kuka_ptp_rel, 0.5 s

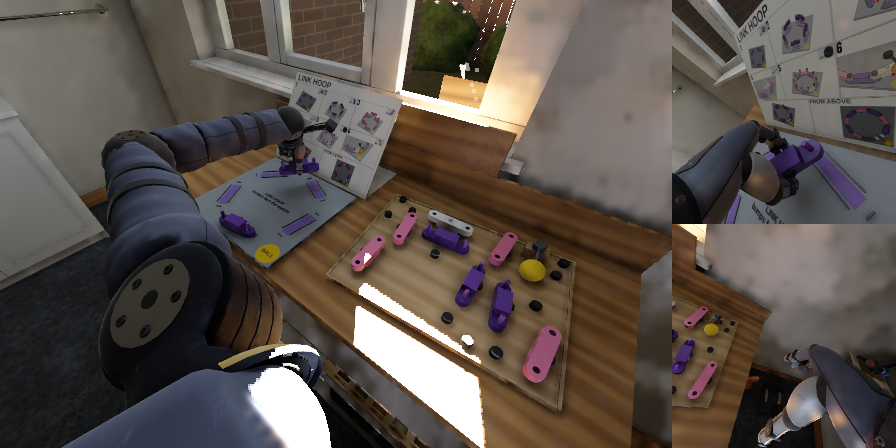R joints 111 36 -78 111 78 -97 74, 500 -97 1060, 0 0 -100, 100 0 0, 96, tips 15 -12 123, 21 106 124, 4 106 125, -13 107 122, -28 104 102. L joints 111 95 -119 82 51 -60 66, 422 747 825, 5 7 -100, -40 -91 -9, 33, tips 14 -21 124, 23 -69 125, 6 -69 125, -10 -42 56, -22 -42 51. Torso joints 564. Head 56 43. Camera 97 69 1280, 41 60 -68, 83 -56 0

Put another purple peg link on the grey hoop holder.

R: PTP_REL {A1 -0.05, A2 0.04, A3 -0.03, A4 0.05, A5 -0.04, A6 0.05, A7 0.01}
L: PTP_REL {A1 -7.42, A2 -4.26, A3 -4.86, A4 -25.12, A5 21.68, A6 23.00, A7 -23.33}
L: GRIP(18.6)
